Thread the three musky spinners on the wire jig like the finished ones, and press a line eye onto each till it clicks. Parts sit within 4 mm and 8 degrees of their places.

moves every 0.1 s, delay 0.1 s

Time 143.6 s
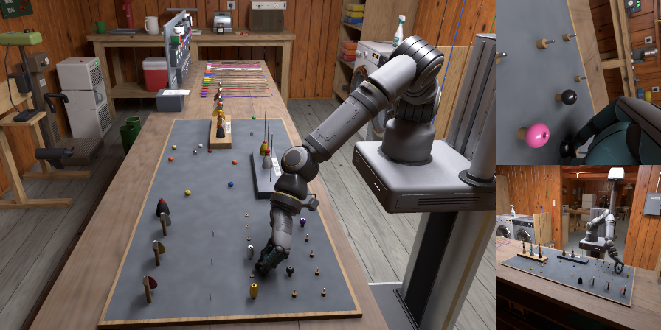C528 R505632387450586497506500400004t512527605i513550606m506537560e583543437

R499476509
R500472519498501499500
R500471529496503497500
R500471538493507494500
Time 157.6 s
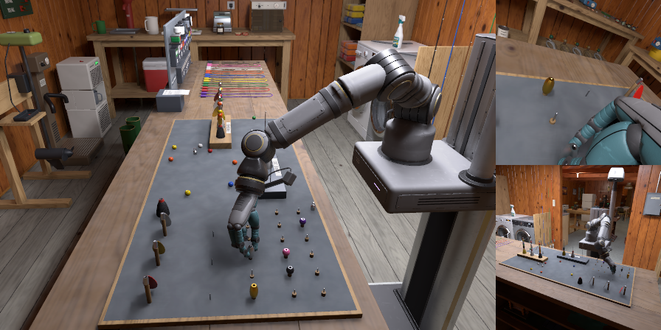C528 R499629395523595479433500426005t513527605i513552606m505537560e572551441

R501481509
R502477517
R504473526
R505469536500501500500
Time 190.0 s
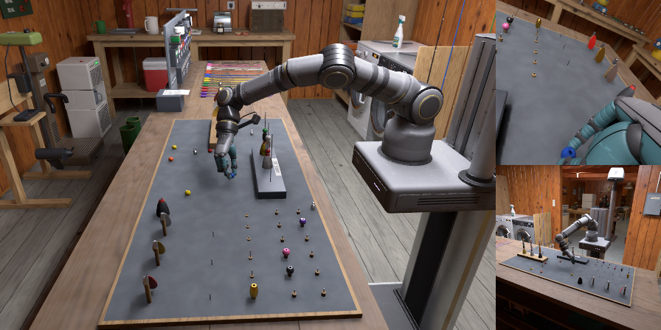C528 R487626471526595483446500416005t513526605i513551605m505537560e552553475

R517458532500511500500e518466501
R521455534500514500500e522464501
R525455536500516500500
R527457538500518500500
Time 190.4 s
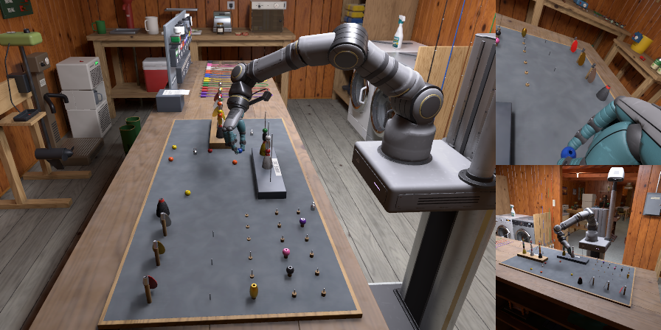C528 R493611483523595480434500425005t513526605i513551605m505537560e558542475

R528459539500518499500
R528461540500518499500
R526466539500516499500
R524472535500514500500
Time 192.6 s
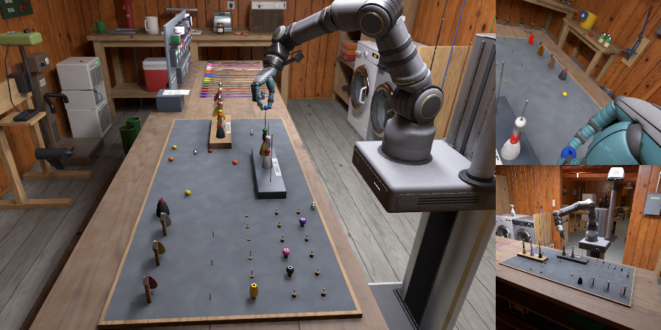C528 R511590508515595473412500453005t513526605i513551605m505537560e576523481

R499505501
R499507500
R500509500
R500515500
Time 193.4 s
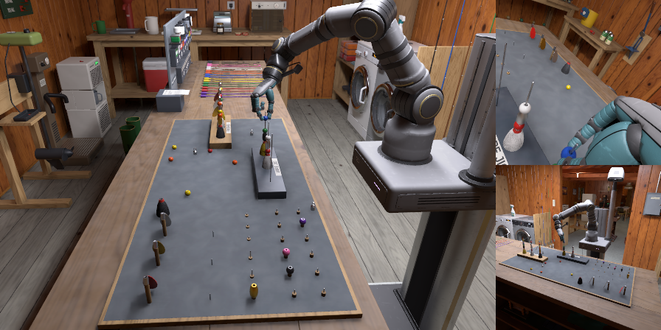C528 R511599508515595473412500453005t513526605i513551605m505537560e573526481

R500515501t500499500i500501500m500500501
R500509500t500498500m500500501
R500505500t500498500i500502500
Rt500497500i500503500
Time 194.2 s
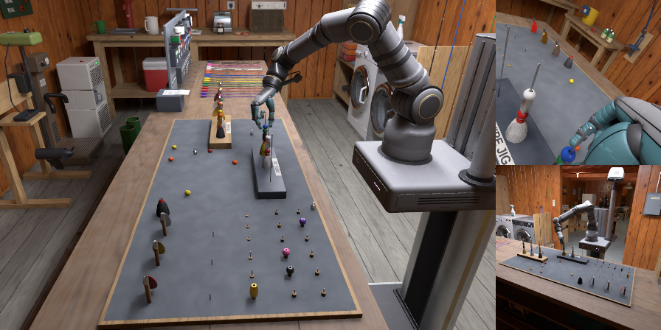C528 R511605508515595473412500453013t513521605i513556605m506537561e570528482

R499499501m500499501
R498494502
R498488503e501500499
R498479505e504497499
R498472505e506495500
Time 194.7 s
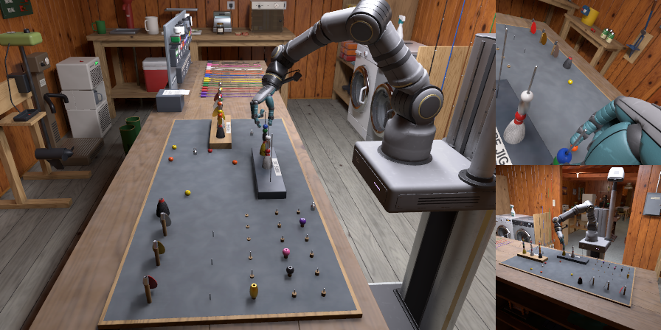C528 R511603509515595473412500453013t513521605i513557605m506536562e570527482

R498468505e508493501
R498469503
R499474501
R499480500
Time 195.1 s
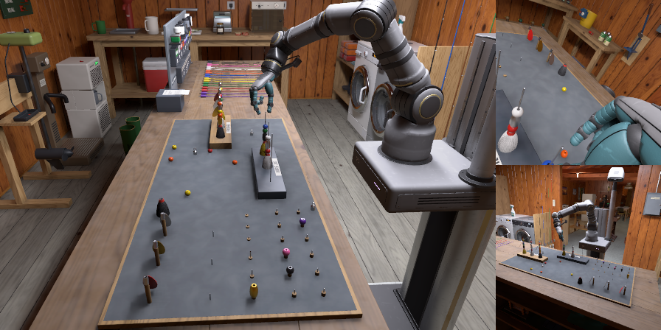C528 R510594511515595473412500453013t513521605i513557605m506536562e573525482

R500489500
R500495501
hold
hold
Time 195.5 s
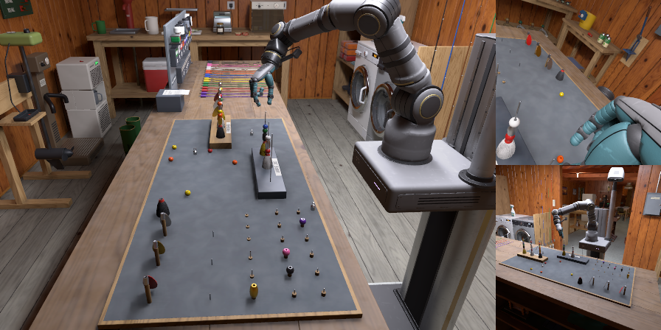C528 R510587511515595473412500453013t513521605i513557605m506536562e575524482

hold
hold
B500507500
B500518500
B500531500
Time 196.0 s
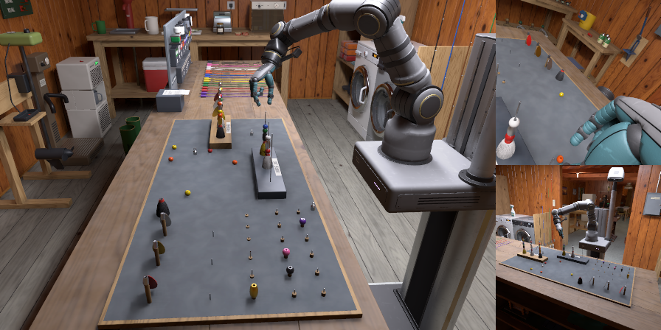C528 R510587511515595472412500453013t513521605i513557605m506536562e575524481

B500542500
B500551500
B500558500
B500563500
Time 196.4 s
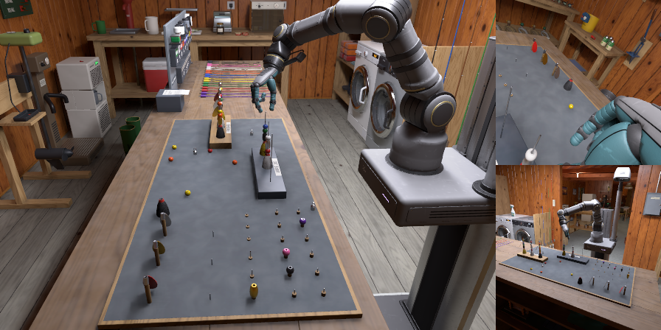C528 R511587493515595473412500453013t513521605i513557605m506536562e576524464

B500565499
B500564499
B500560500
B500553500
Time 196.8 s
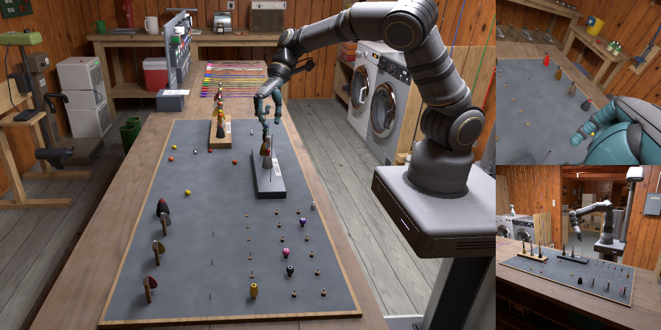C528 R512587466515595473412500453013t513521605i513557605m506536562e577524437

B500545500
B500535500
B500522500
B500509500
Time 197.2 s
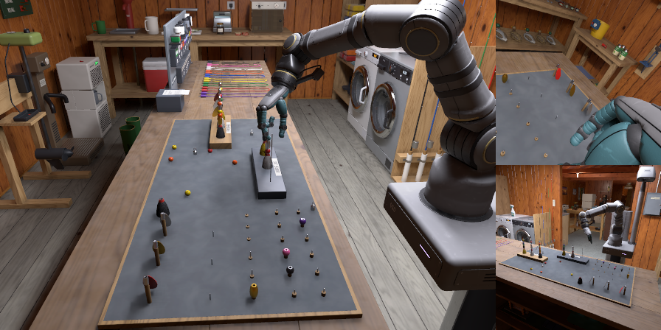C528 R513587447515595473412500453013t513521605i513557605m506536562e578524417

hold
hold
hold
hold
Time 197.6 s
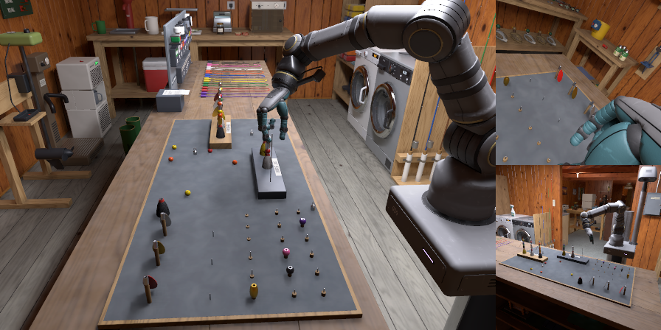C528 R514587444515595473412500453013t513521605i513557605m506536562e578524415

hold
hold
R493499501t500496500i499505500
R486499502499502500500t500492500i499508500
R477503502498507500500
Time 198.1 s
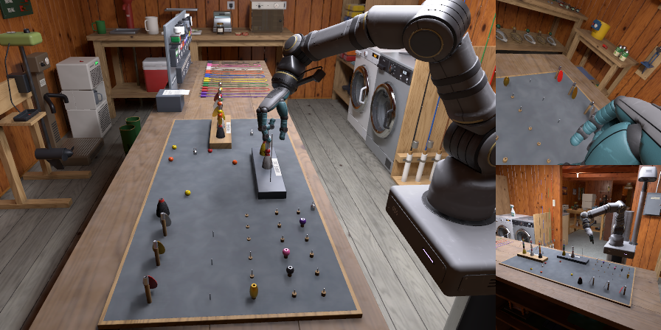C528 R513587444515595473412500453014t513520605i513558605m506536562e578524415

R471507501497512500500
R467510500496516501500i500502500
R465513500496519501500
R466514500495521501500
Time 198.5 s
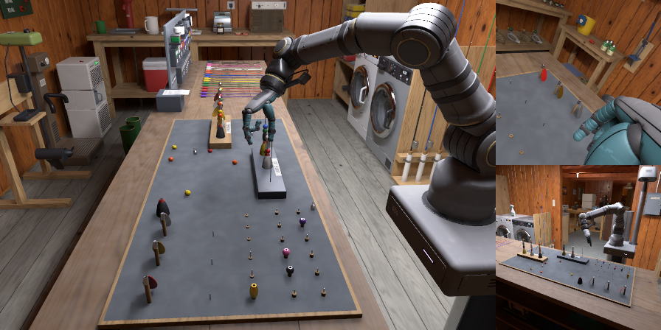C528 R503589444511594468407499464025t512513605i512565605m506536562e573528415

R468515499495522501500e489511493
R469515499495522501500
R470515499495522501500
R470516498495521501500
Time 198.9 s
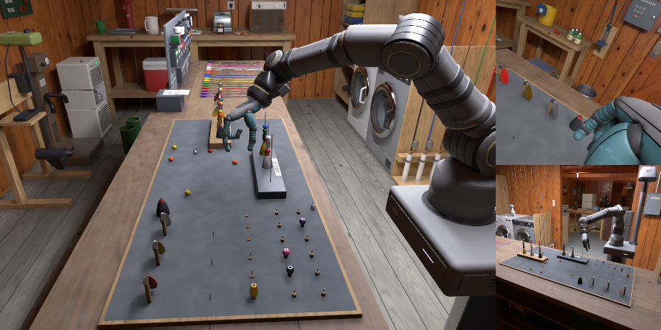C528 R491594443501592460401497490025t513513605i512566605m506536562e569532414

R471517498495521501500
R471519497495521501500
R471520498496522501500
R470521497496522501500
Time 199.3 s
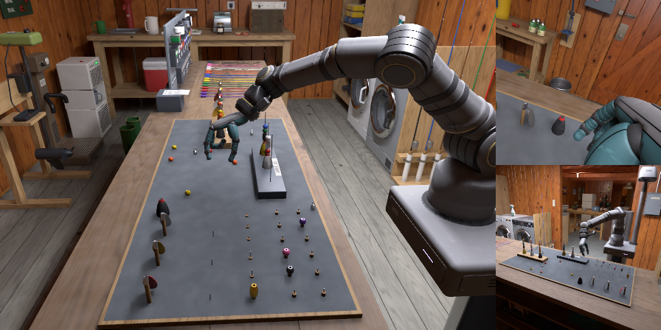C528 R480600442489589456401496517025t513513605i512566605m506536562e566536411

R470522496495522501500
R469523496495521501500
R467525496495521501500e486525489
R465527495495521501500
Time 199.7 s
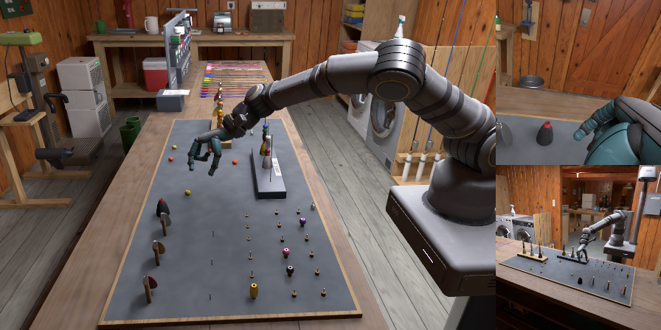C528 R468608441476586455410498543025t513513605i512566605m506536562e562542409

R465528494496519501500
R467527494497515501500
R471525495498509501500
R478520496499505501500
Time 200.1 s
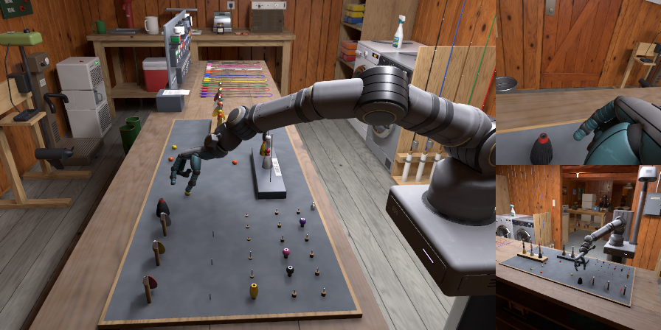C528 R455618439465583457423500563025t513513605i512566605m506536562e556553406

R485514497
R492507498
hold
hold
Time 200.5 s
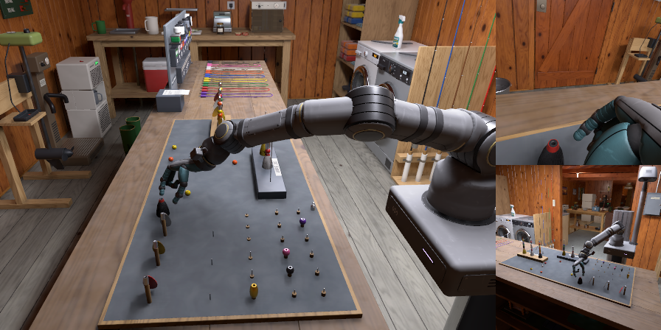C528 R449624438463583458425500567025t513513605i512566605m506536562e553561408

hold
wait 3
R501499501
hold
hold
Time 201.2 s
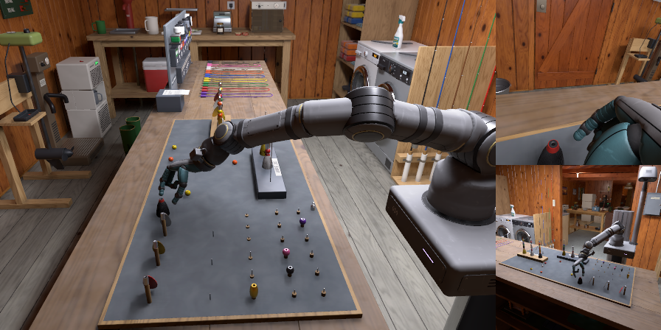C528 R449624438463583458425500567025t513513605i512566605m506536562e553561408

hold
R498505497
R496511494
R494514493
R494514493
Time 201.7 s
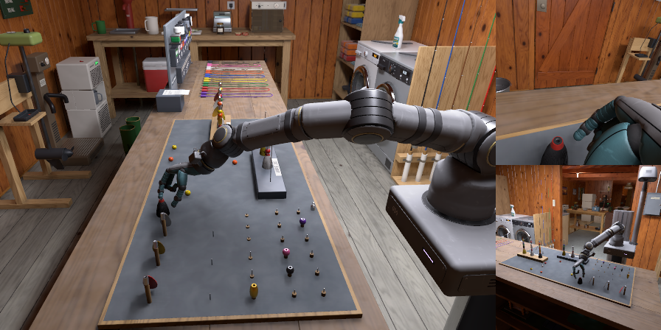C528 R448627437463583458425500567025t513513605i512566605m506536562e553562408

R495511495
R496508496t500504500i500497500
R498505497t500506500i500495500
R499503498i500495500
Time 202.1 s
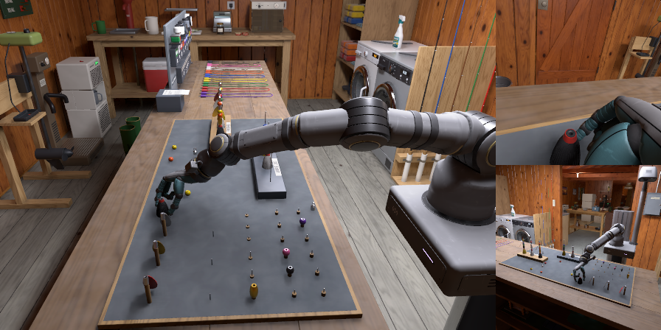C528 R446631435463583458425500567023t513514605i512565605m506536562e552566409

Rt500506500i500494500
Rt500506500i500494500
Rt500506500i500494500
Rt500503500
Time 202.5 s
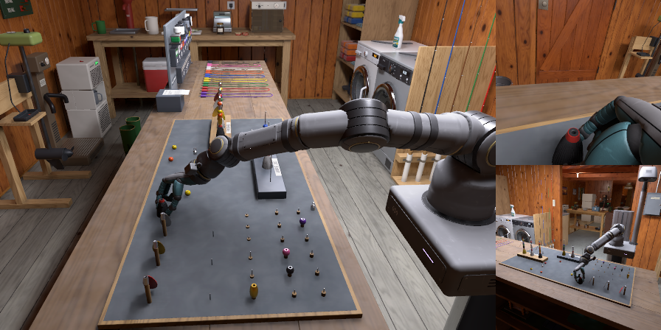C528 R446631434463583458425500567014t513521605i512558606m506536562e552566408

Rt500504499i501495499m500500499
R500499500m500500498
R500495500t500507498i501493498m500500497
R501489501
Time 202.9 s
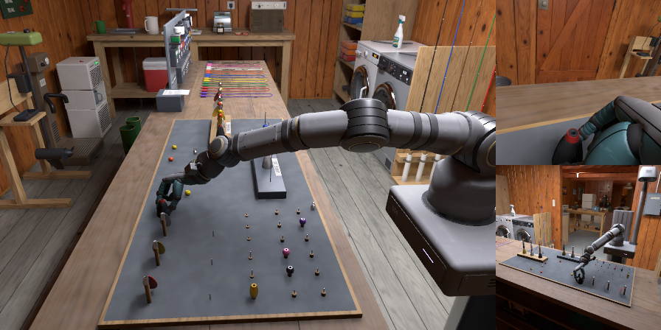C528 R446631434463583458425500567013t513521605i513557606m506536561e552566408

R505482503m500500498
R510477505e505482493
R519473509500499500500
R528470514i501494499m500501498
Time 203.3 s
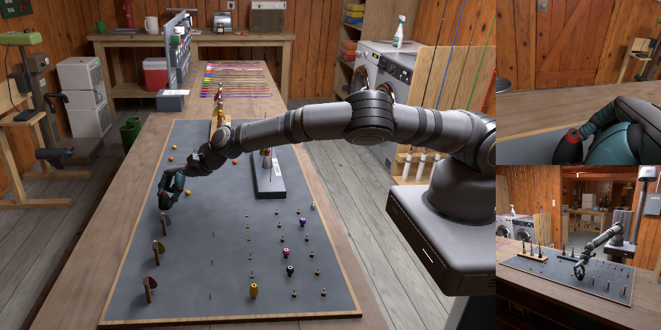C528 R448625435463583458425500567013t512521605i513557605m506536559e553562407

R537467518500498500500
R543465520500497500500
R547464521500496499500e523458499
R548465523500495499500e525461501
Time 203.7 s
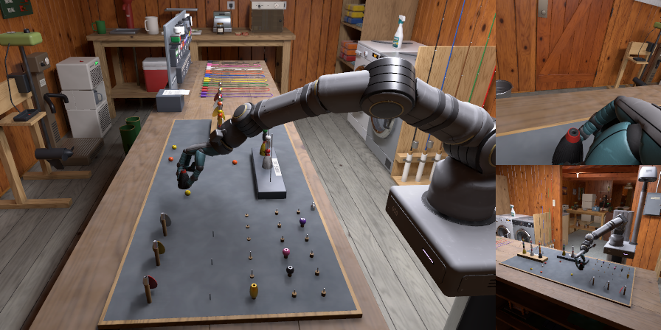C528 R462613442463583457424499565013t512522605i513557606m506537557e559548405

R549466523500495499500e526464504
R550467524500495499500e527466508
R551469524500495499500e529468510
R551471524500494499500e529471512
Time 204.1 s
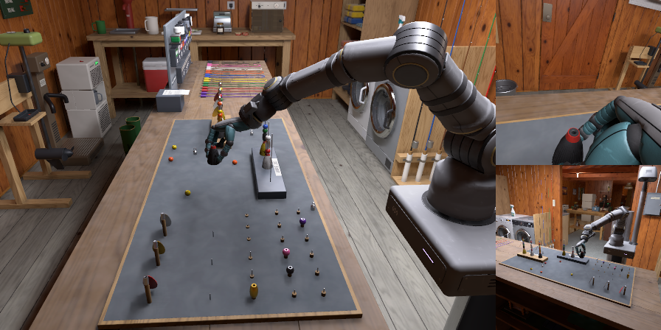C528 R480600450466583456420500560013t512522605i513557606m506537557e568534406

R552473525500494500500e529474513
R552475525500495500500
R550478524499496499500
R545482522500497499500
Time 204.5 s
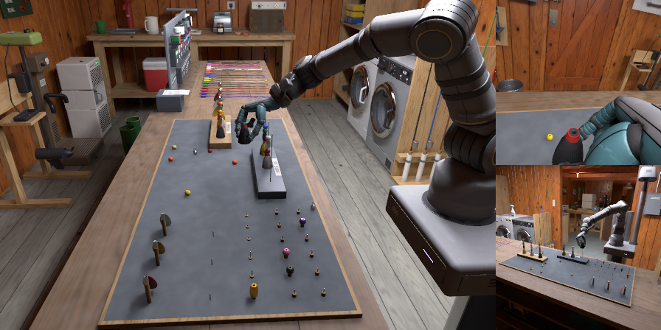C528 R499591458469583454416499555013t512522605i513557606m506537557e579524411

R538488519500498499500
R531493515
R520499510500499499500
R511503505t501507499
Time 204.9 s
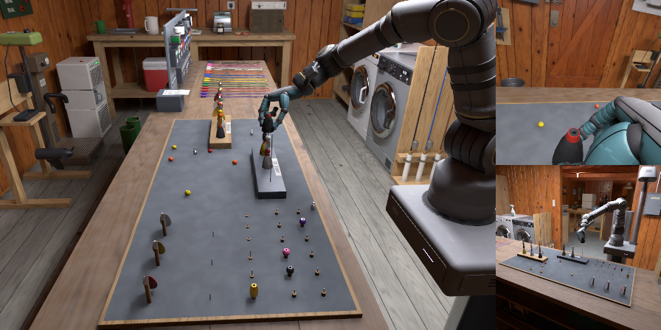C528 R512587464470583453415500553013t512522605i513557606m506537557e588518415

R503504502
hold
R500501501
hold
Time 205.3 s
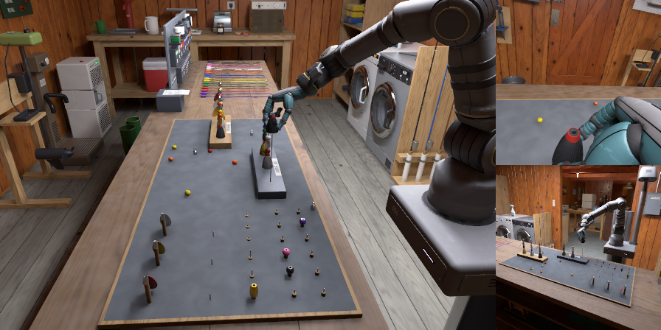C528 R514588465471583452415500552013t513522605i513557606m506537557e589518416

hold
R499500500
hold
R498500500
R498500500
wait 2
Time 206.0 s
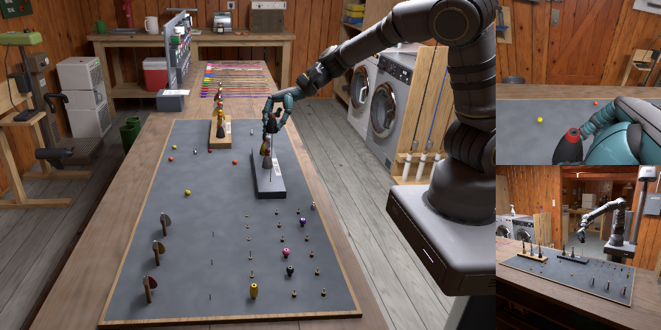C528 R514588465471583452415500553013t513522605i513557606m506537557e589518416

hold
R501502499
R501503499
R501504499
R500505500
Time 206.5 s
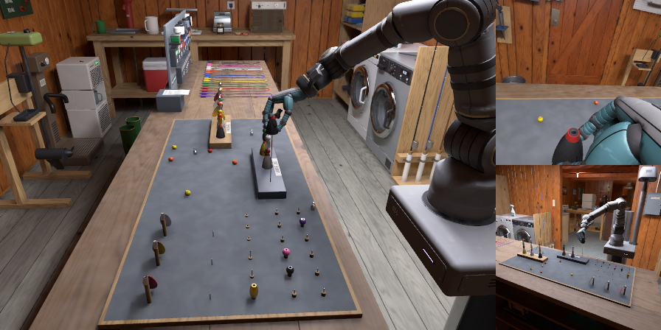C528 R514589465471583453415500553013t513522605i513557606m506537557e589518416

R500509500
R500513500e490505499
R500520500e485507499
R500527501e482510501
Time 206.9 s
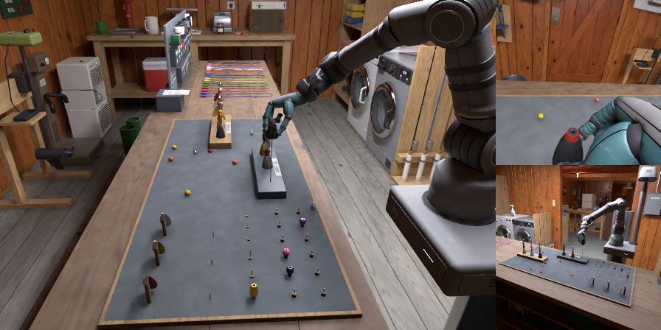C528 R514592465471583452415500552013t513522605i513557606m506537557e587519416

R499536500e477513503
R499542500e473517505
R500547500e471521506
R500548500e471523508
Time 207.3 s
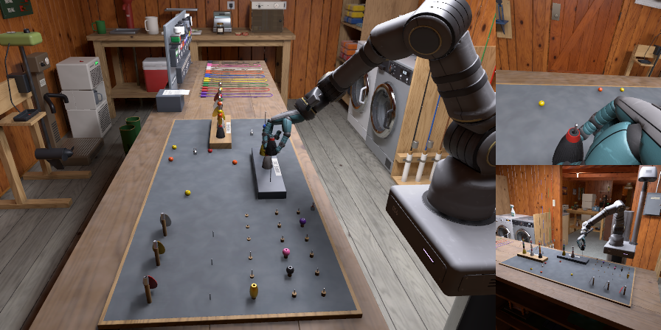C528 R514606465471583452415500552013t513522605i513557606m506537557e579523416

R500544500e474523508
R500537500t501505499i500495499e478520507
R500528500t500502500i500498500
R500519500t500499500i500501500
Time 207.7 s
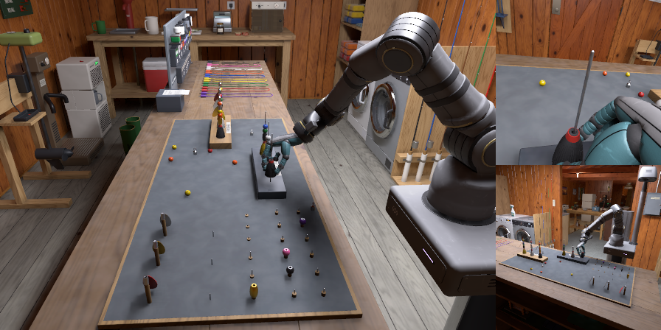C528 R514621465471583452415500552013t513522605i512558606m506537557e569531419

R500511500t500499500
R500506500t500498500i500502500
Rt500497500i500503500
Rt500494500i500506500m500500501
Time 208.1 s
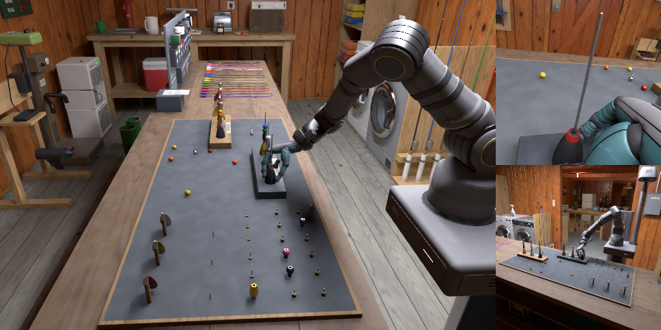C528 R514625465471583453415500553015t513520605i513559606m506537557e566535420

Rt500493500i500506500m500499503
Rm500499504
Rt500497499m500500504
hold
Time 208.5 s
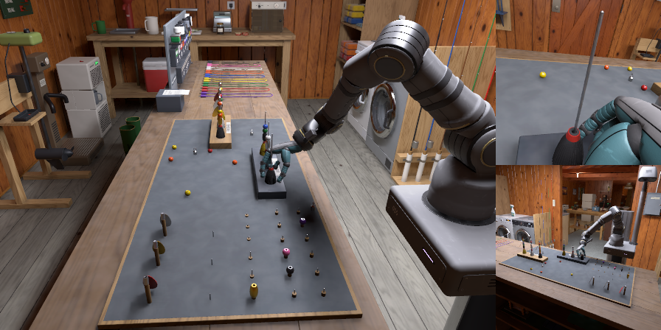C528 R514625465471583453415500553024t513514605i512565606m506536559e566535420

hold
hold
R500499501
hold
hold
R500500500
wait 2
R502494503
R505488506
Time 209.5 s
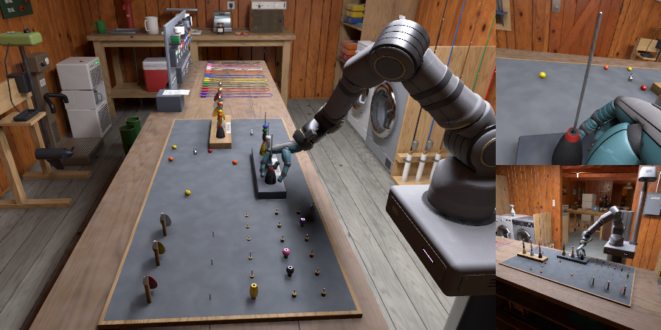C528 R514625465471583453415500553026t513513604i512566606m506537562e566535420

R510484507
R514484504t500503500i500496499
R519485498t500505500i500494499
R523486491500498500500i500494500
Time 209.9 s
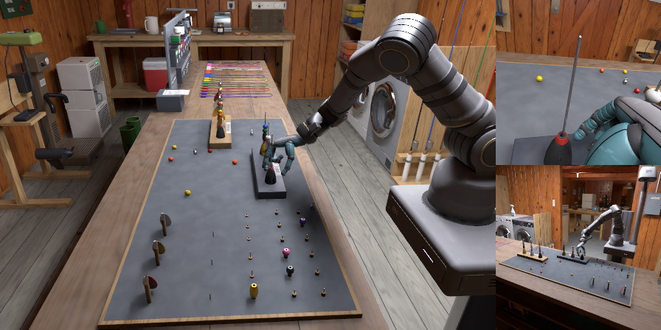C528 R517620467471583453415500553025t513513604i512565606m506537562e569531421

R523488483500495500500t500504500i500496500
R521489476500492500500t500504500i500497500
R514490468501488500500e522484489
R507490461502485500500t500501500i500497500e523485488
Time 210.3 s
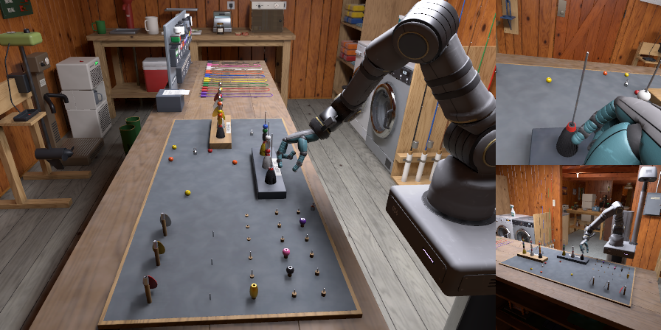C528 R526616461473583452413499548017t513518604i513559605m506537562e577525419

R498491455502482500500t500502500i500495500m500500498e521488487
R490492452502481500500t500499500i501500500m500500501e517491488
R482494451502480500500t500504499i500497499m500500499
R477494451502479500500t500501500i500502500m499500501
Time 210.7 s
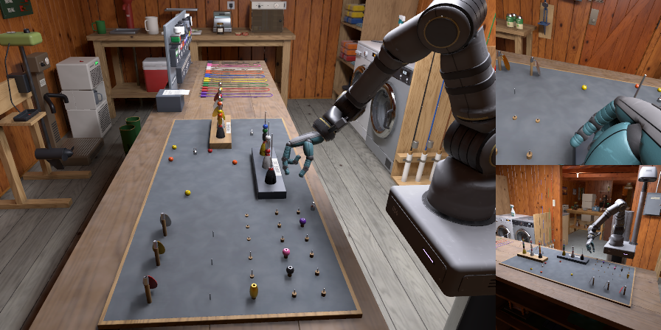C528 R526613446483584449404498530014t513520604i513556605m506537561e585520414

R475496453502479500500
R475498455502479500500
R475500456502479500500m500500501
R475502456502479500500
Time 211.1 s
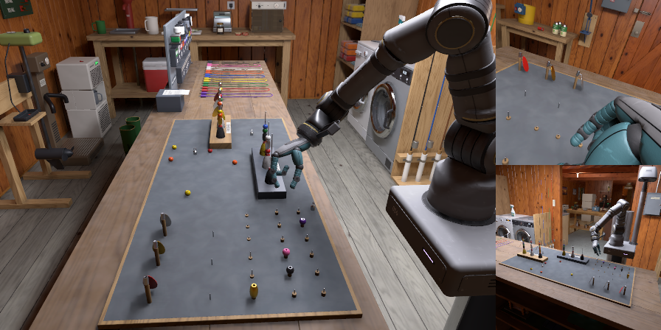C528 R519611430495586449400498507013t513521604i513557605m505537562e584521410

R476503455502479500500e483514483
R476505455502479500500
R477506453502479501500
R478508452502479501500
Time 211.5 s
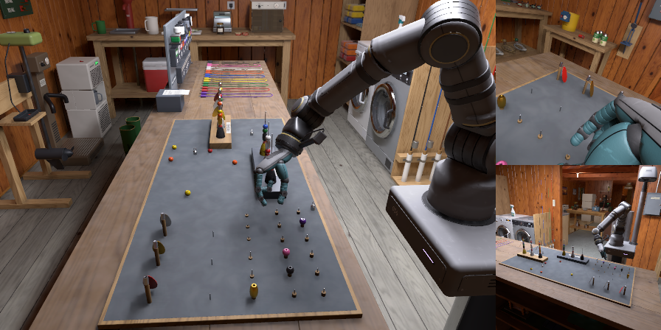C528 R510612412510588453403499476013t513521604i513557605m505537562e578525405

R479509449502479501500
R480510446502480500500
R483512445502482500500e486521481
R486512447502484501500e489521481
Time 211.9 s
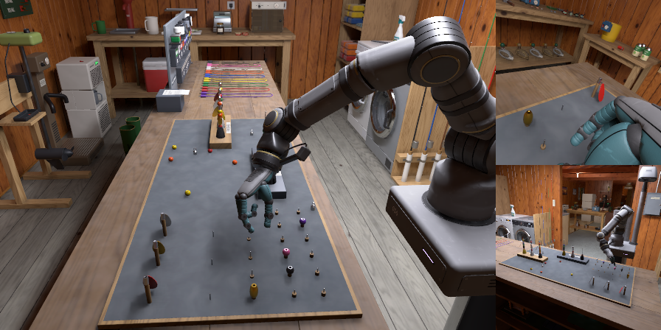C528 R502616394522589460413499451013t513521604i513558605m505537562e572532399

R491512454501489501500e493517483
R494511463
R497509474500498500500
R498507483
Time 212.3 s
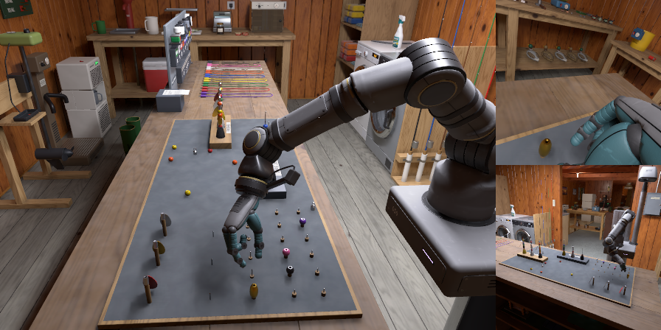C528 R498620376527590465421500438013t513521604i513558605m505537562e569539393

R500504492
hold
hold
hold
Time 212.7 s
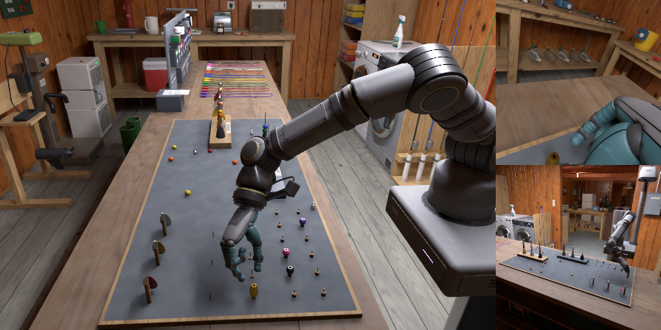C528 R498622371528590466422500438013t513521604i513558605m505537562e569540392

hold
hold
R499500502
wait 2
R500499501
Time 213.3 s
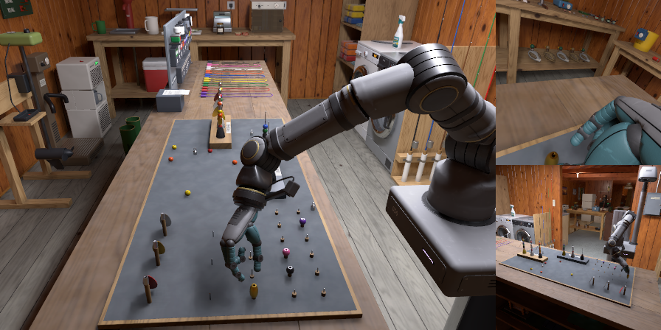C528 R498622372528590466422500438013t513521604i513558605m505537562e568540392

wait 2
R502506498
R503512496
R505515495
R504514495
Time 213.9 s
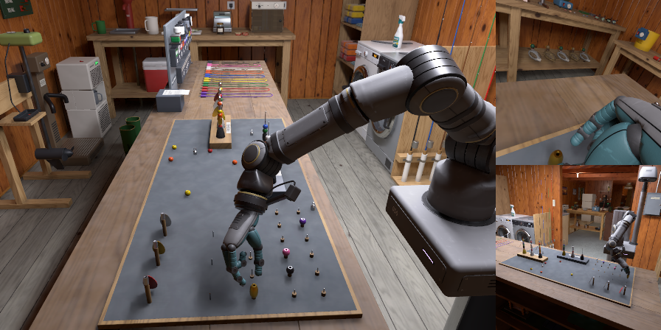C528 R498625371527590466422500438013t513521604i513558605m505537562e568541391

R504512496
R503509497t500502500i500498500
R502506499t500504500i500496500
R501503499t500504500i500495500
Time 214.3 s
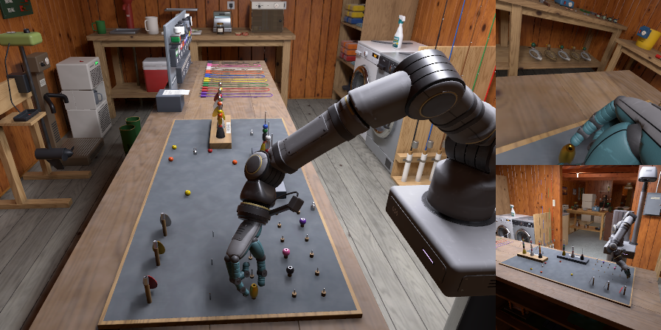C528 R500629369528590466422500438012t513522604i513557605m505537562e568542391

Rt500504500i500495500
Rt500503500i500495500
Rt500503500i501495500
Rt500504500
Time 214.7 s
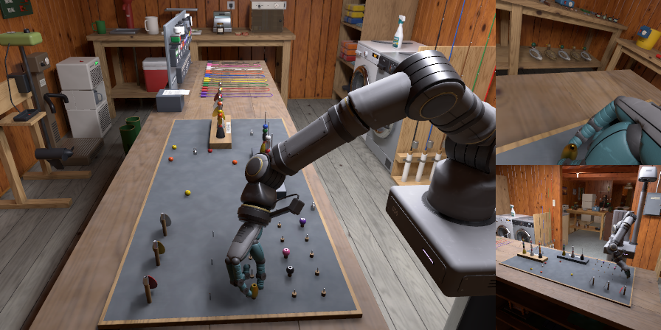C528 R500630369528590466422500438006t513526604i513552606m505537562e567542390

Rt500501500i500497499
R500499501t500502499i500496498m500500498
R500495501m500500497
R500490502
